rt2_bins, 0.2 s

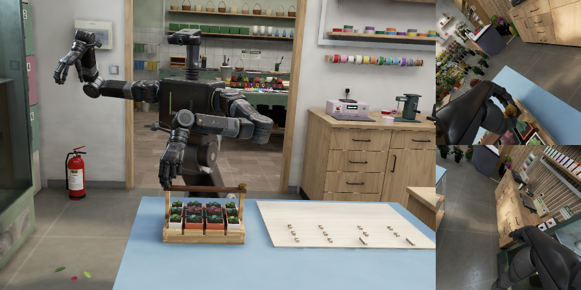R 326 -439 446, 0 0 -100, 100 0 0, 96, tips 15 -12 123, 21 106 124, 4 106 125, -13 107 122, -28 104 102. L 567 262 179, 0 0 -100, -97 -25 0, 22, tips 15 -26 124, 24 -63 126, 6 -64 126, -10 -40 66, -21 -39 59. Base. Camera 1631 989 657, -86 -44 -26, -46 88 5

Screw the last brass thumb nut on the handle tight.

0 128 128 128 128 128 128 0 128 128 128 128 128 128 128 128 128 128 128 128 128 128 128 128 128 128 128 128 128 238 129 123 127 127 130 127 128 129 127 128 128 128 128 128 128 128 128 128
